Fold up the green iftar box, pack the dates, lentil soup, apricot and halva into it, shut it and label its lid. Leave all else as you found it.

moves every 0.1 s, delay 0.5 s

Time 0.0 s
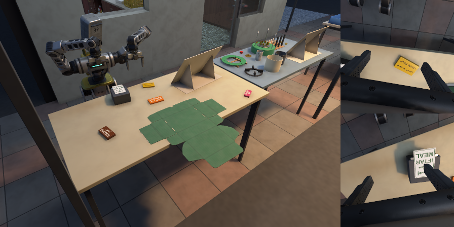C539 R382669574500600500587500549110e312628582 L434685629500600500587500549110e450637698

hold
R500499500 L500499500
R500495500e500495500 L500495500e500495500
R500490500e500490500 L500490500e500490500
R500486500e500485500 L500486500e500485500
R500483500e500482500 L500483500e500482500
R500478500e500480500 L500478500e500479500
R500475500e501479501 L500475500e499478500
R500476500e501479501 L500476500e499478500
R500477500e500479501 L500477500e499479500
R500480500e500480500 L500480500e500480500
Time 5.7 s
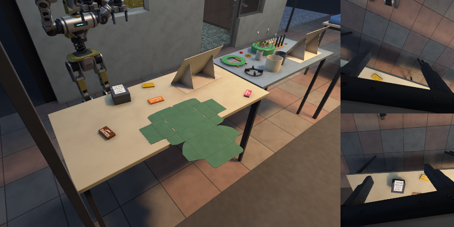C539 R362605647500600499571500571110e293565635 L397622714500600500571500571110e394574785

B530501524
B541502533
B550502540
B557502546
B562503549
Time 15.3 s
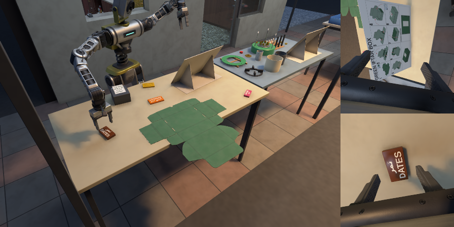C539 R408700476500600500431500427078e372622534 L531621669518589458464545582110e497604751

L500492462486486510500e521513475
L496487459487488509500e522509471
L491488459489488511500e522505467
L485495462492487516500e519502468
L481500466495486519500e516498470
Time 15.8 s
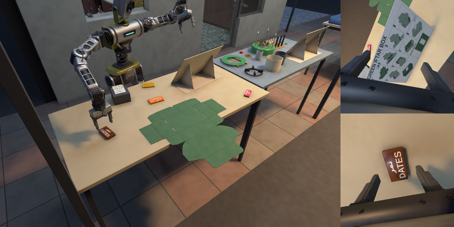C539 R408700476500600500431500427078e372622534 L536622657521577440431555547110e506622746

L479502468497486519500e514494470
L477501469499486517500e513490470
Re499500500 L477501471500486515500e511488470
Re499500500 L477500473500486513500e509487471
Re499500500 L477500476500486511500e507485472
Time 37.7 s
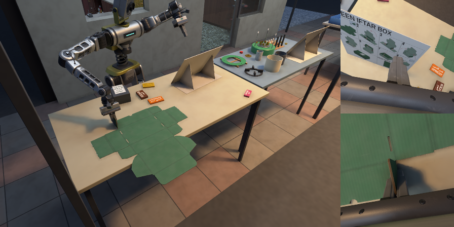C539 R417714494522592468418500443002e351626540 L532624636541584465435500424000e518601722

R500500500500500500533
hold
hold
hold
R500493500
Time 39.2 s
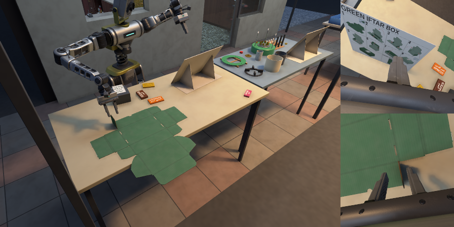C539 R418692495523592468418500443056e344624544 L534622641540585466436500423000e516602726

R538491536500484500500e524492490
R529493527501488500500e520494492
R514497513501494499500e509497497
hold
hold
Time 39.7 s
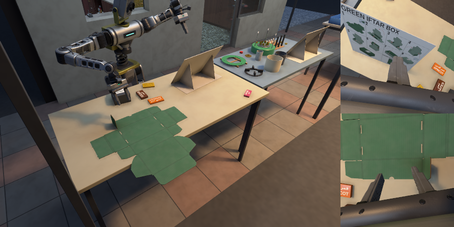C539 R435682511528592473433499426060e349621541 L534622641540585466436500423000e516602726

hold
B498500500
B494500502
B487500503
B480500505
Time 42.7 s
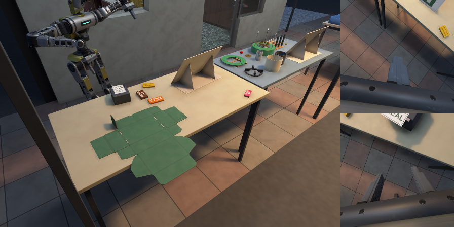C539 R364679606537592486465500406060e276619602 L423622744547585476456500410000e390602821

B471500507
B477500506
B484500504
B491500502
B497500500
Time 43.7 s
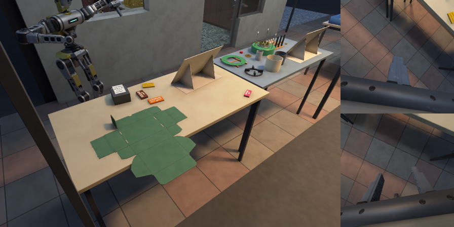C539 R340679625537592488470500405060e250619617 L390622767548585479461500408000e349602843

B500500442
L500500499 B500500435
B500500430
R500500500 B499500426
R499500500 L500500500500501500500 B499500423
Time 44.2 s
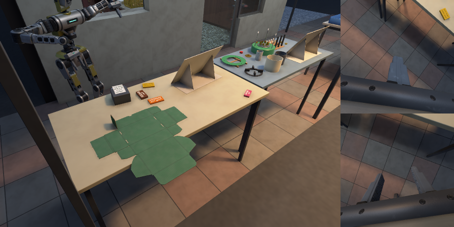C539 R327680618536592485461500408060e239619618 L392622754546585475452500412000e356602836

B500500422
B501500423
L500500499 B500500425
B500500428
L499499501 B500500434
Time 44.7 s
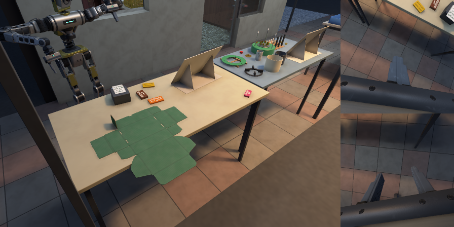C539 R291680606531592476438500421060e207619629 L389623720537585464431500428000e375602810

B500500441
R501500500 B500500449
R501500500 B500500458
L501500501 B500500468
R501500500 B500500479
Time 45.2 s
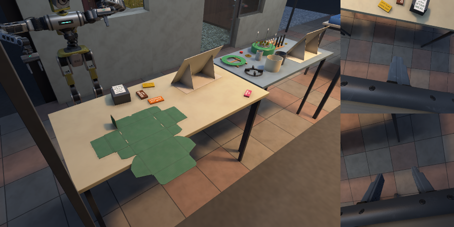C539 R250680604523592468419500442060e176619650 L376622685525585454413500451000e389602775

B500500490
R501500500 L501500501500499500500 B502500498
R501500499 B508500501
R501500499 B515500502
B522500503
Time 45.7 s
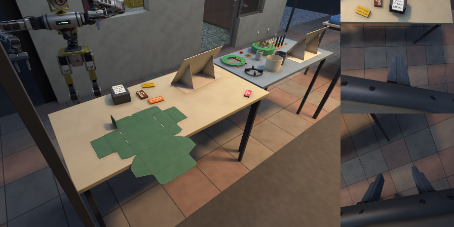C539 R227680608517592465410500456060e160619668 L365622668518585451406500466000e392602752

B529500504
B535500504
B541500505
B547500506
L500501499 B552500507
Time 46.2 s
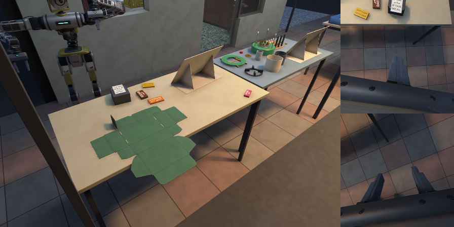C539 R228679604517592465410500457060e160619666 L366622664518585451406500466000e393602747

B556501507
B560501507
B564500508
B567500509
B569501509
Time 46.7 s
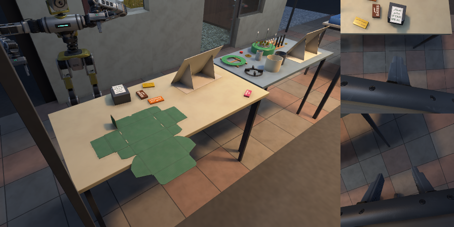C539 R238679583518592465411500455060e168619645 L375622645519585451407500464000e400602731

B571501509
B572501509
B572500509
B571500509
B569500509
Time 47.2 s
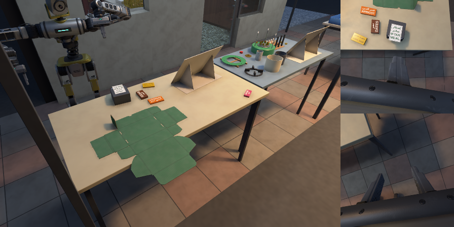C539 R255680550519592466412500452060e183619610 L390622616520585452408500461000e412602703

B567501508
B565501508
B562501508
B558500507
B553500507
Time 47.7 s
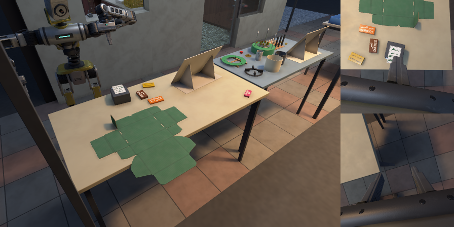C539 R276680512520592467414500449060e202619571 L408622583522585453409500458000e427602671

B548500506
B543500505
B537500505
B531500504
B524500503
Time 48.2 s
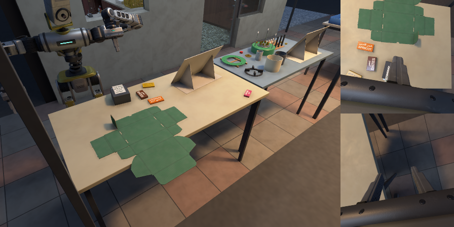C539 R295680481521592467415500447060e219619536 L425623556523585453411500455000e442602643

B518500502
B511500502
hold
hold
R502499502 L501501501
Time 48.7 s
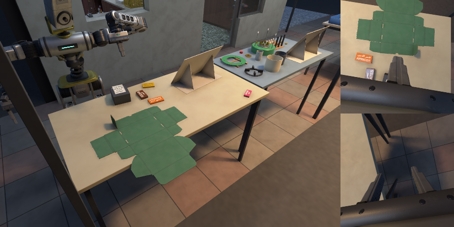C539 R307680462522592468416500445060e231619514 L436623539524585454411500454000e452602626

R513500504 L507508500501500501500
R527501507 L515516499503499502500
R542501512 L524524498505498503500
R552502516 L529530498506498504500
R556502517500499500500e545491474 L532532499506498504500
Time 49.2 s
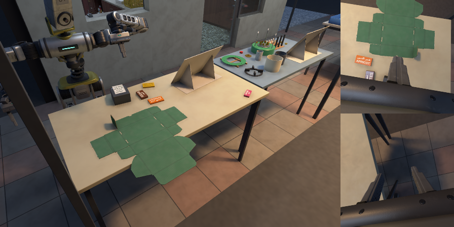C539 R310679459522592467417500445060e234619509 L438622537524585454412500453000e454602622

R557501516 L532532499506499503500
R557501516 L532532499506498503500
R556502517 L531532499505498504500
R556501517 L531532499506498504500
R556501517e556498493 L531532499506498503500
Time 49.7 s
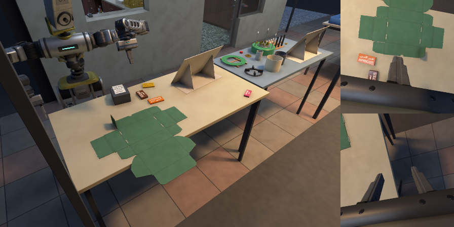C539 R330680465522592468417500445060e246617500 L449634536521590461413499451000e455607623

R556502517500499500500e557497498 L531532499506498503500
R556501516 L531532499506498503500e501503487
R556501517 L531532499506498503500e501503483
R556501517 L531531498505498503500e500503483
R556503517 L529533499506498503500
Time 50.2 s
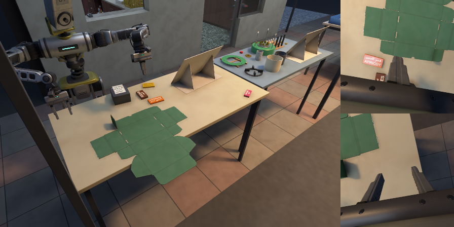C539 R361681474522592468417500444060e275615491 L466652536515595473415498448000e456612622

R556504517500499499500 L528534499506498502500
R555510516 L525536499505499502500
R551515515 L521537499504499502500
R537521511 L514533500
R521523506 L506525500501499500500
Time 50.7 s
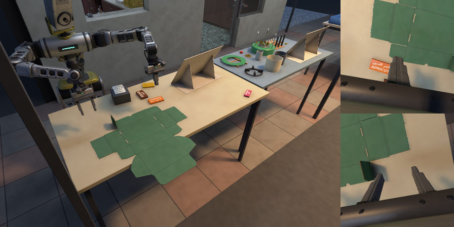C539 R391682484522592468417500444060e306615493 L483670535509598484417499445000e457615614

R508515501 L502513500
hold
hold
hold
hold
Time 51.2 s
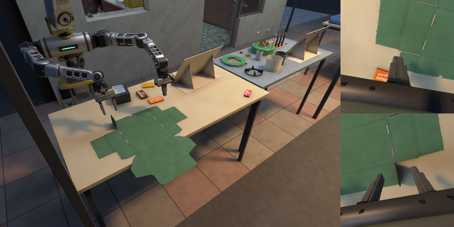C539 R416690492522592468418500443060e332624507 L494689535506599492418500443000e456621602

hold
L500500499
R500501499
L500500499
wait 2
R499520502 L496515506501500501500
R498541504 L491530512503500502500
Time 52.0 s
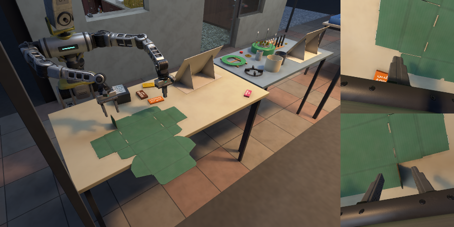C539 R417692492523592468418500443060e334626509 L494690535506599492418500443000e456623601

R499550504 L490537515504500503500
R499546503500500500460 L490536515504500503500
R498528503500499500460 L489535515503500502500
R499509501499499500460 L490534513503500502500
R500500499499500500470 L493525508
L497515502
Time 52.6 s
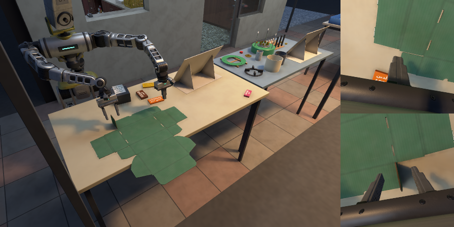C539 R417701493522592468418500443060e335631510 L492697537504600494418500443000e456625602

R500500500 L498510499
R500501500 L498510499
hold
hold
L501500499
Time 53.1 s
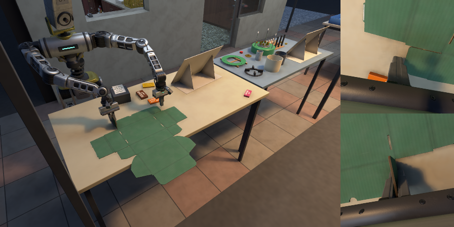C539 R416714494523592468418500442003e336639513 L487715544500600500418500443000e455631603

hold
hold
L499502500
L499504500
L500504500
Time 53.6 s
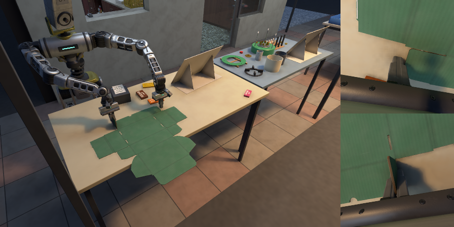C539 R416714494522592468418500443002e336639513 L487718544500600500418500443000e455633602

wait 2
L496502498
L493499497
L492499495
L495498496
L496493497
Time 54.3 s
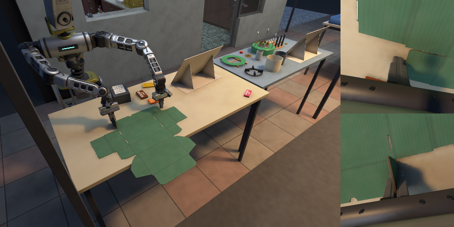C539 R416714494523592468418500443002e336639513 L487719544500600500418500443000e455634601

L496487497
L496483497
L495483496e502489501
L494483495
L494486496
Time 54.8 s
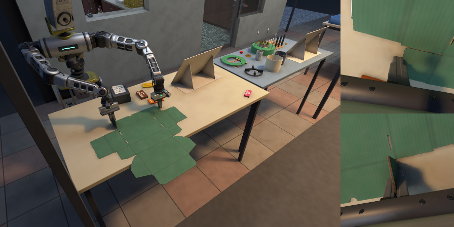C539 R416714494522592468418499443002e336639513 L485718543501600500418501442000e455633601

L502494501
L510503507500500501500
L511515507
L507523504
L503517501
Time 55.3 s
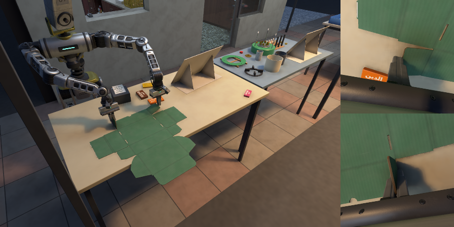C539 R416714494522592467418499443002e336639513 L483710542501600500418501442000e456628603

hold
hold
hold
L498507498
L495511497
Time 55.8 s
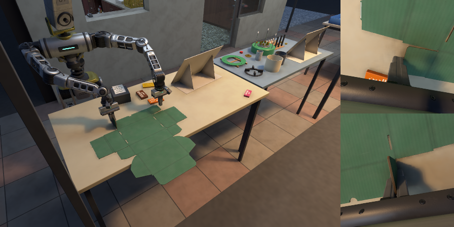C539 R416714494522592468418500443002e336639513 L486714544500600500418500442000e456631602

L493500495
L492485495
L490478493499500501500
L488478492498500503500
L486479490497500504500
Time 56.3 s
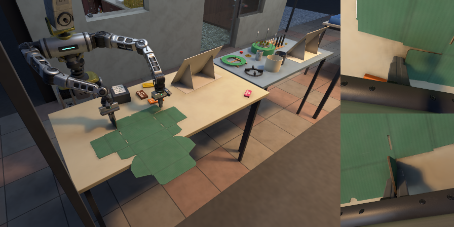C539 R416714494522592468418500443002e336639513 L485718543500600500418500442000e455632602

L483482488497500505500
L480487486496500506500
L478492485496500506500
L478496485496500506500
L477498484495500507500
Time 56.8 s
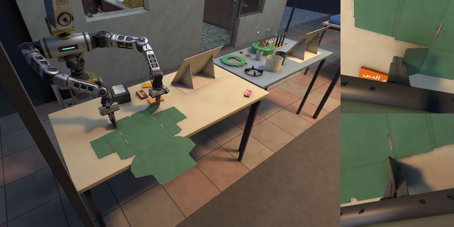C539 R416714494522592467418499443002e336639513 L481709540498600498418498442000e456629603

L476504483495500507500
L476509483496500506500
L478514485497500505500
L481519487497500504500
L486521490498500503500
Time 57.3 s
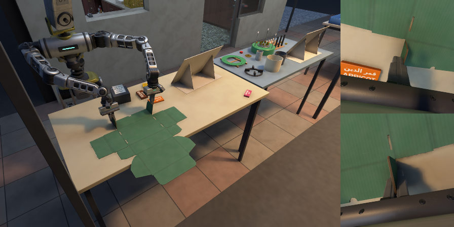C539 R416714494522592468418499443002e336639513 L470704533488599491419485443000e456627603

L491520494499500502500
L496516497e497504494
L498511499
hold
L500503500
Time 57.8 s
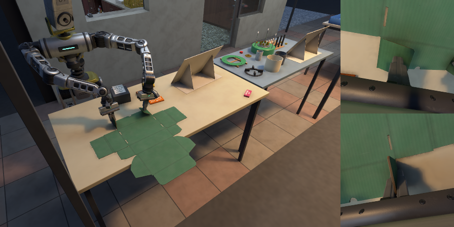C539 R416714494522592468418499443002e336639513 L459711525479596485421474444000e455632599

hold
L500503500
L501501500
L504489503501500499500
L509475506501500498500
L515466509502500496500
L518465509503500494500
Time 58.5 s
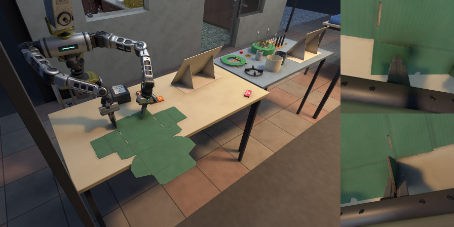C539 R416714494522592468418500443002e336639513 L457716523478596484421472445000e454634596

L515469504502500493500
R499501499 L510474499500500492500
R493500496500501500500 L508475496499500491500
R485499493 L506477495499500491500
R476499489500502500500 L501486493499500494500
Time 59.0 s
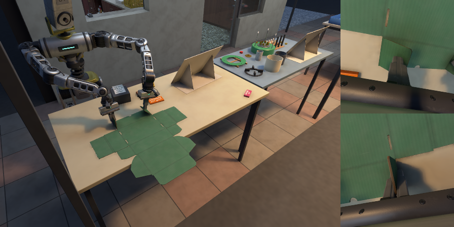C539 R416714494522592468418500443002e336639513 L462705526482597486420477444000e455629599

R470499487 L495495492500501497500
R468499488500502500500 L492500491501502499500
R468500490500503500500 L492500491
R467500493500503500500 L492501491501501499500
R466500495500503501500 L493500492500501499500
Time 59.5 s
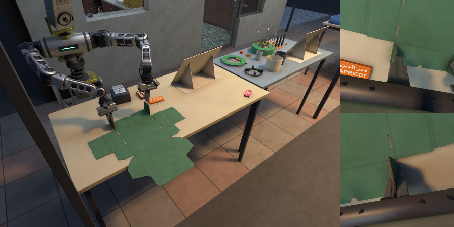C539 R412714492522592468418500443002e334638510 L466691525497599486418490444000e456622602

R466500498 L492500491500502499500
R467500501500502500500 L492500491501502499500
R467500504500502500500e474492490 L492500491
R467500507501502500500e477493492 L493500492500501499500
R468500511501502501500e475494493 L493500492500502499500
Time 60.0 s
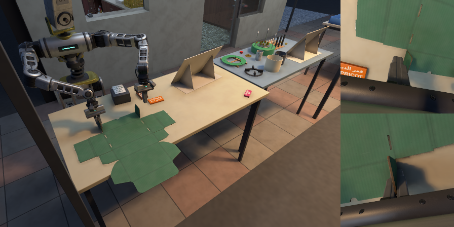C539 R394713486521592467415500447002e319634499 L463691520499599488416493446000e455621598

R469500513500502501500e479496495 L492500491
R470501515 L492500491501501499500
R471501517500501500500 L493500491501501499500
R472500520 L493500492500502499500e496496490
R474500522500501500500 L492500492500502499500
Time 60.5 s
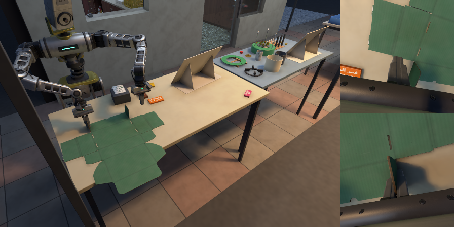C539 R376713488520592466413500450002e304631493 L459691516501599488415494448000e453621593

R476500523 L492500492501501499500
R477501524501501501500e491502500 L493500491501501499500
R478501525e494500500 L493500491500502499500
R480500525500501500500 L493500492500502499500
R484500522 L492500492501501499500
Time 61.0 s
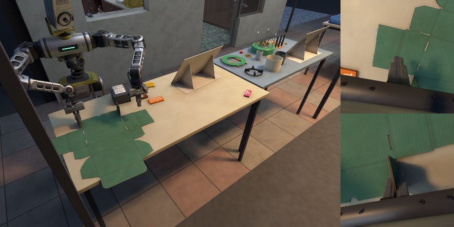C539 R360713497519592465412500452002e292630490 L454691511502599489413497451000e451621587

R489500517 L492500492501501499500
R494500509 L496500495
R498500503
hold
hold
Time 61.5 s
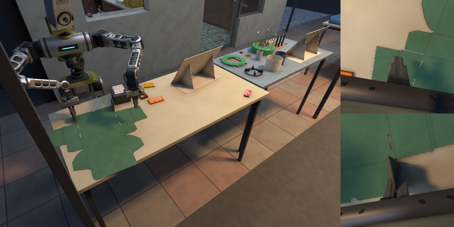C539 R348714511518592465411500454002e287631490 L450691506504599490412499453000e449620582

R500500500500500500533 L499510500501500500500
R500497500 L498520501502500501500
R500487500 L498524501503500501500
R500474500e498480498 L498523501503500501500
R500460500 L498522502503500502500
R500454497501500501465 L498523502503501502500
